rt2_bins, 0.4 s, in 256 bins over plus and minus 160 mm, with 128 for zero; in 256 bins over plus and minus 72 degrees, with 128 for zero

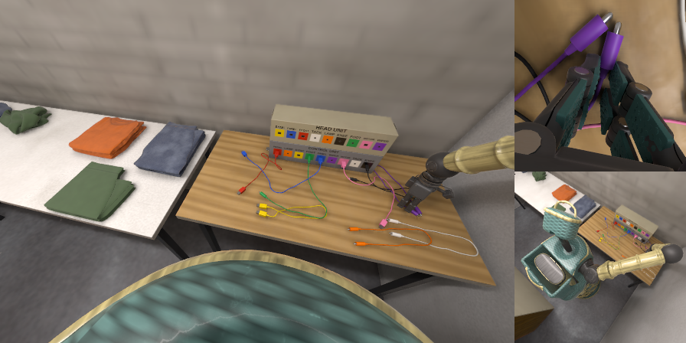R 696 -460 20, -5 -7 -100, -81 59 0, 13. Base. Camera 125 22 702, 62 19 -76, 30 -96 0

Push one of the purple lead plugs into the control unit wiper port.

0 127 130 161 128 128 139 255 128 128 128
